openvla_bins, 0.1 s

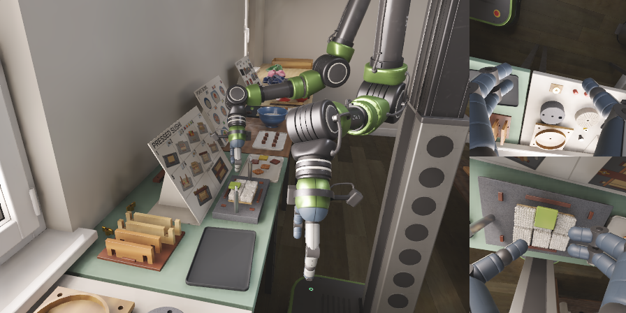R 6 38 1164, -1 91 41, -6 -41 91, 46, tips 0 -32 130, 12 31 130, -12 31 131. L 133 174 629, 0 91 41, -9 41 -91, 92, tips 0 55 145, 12 -54 147, -12 -54 146. Base. Camera 1428, 0 -91 -41

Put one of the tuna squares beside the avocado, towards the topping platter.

131 121 137 129 99 116 94 128 128 128 128 128 128 128 128 128 128 128 128 128 128 128 186 128 128 128 128 128 128 128 128 128 128 128 128
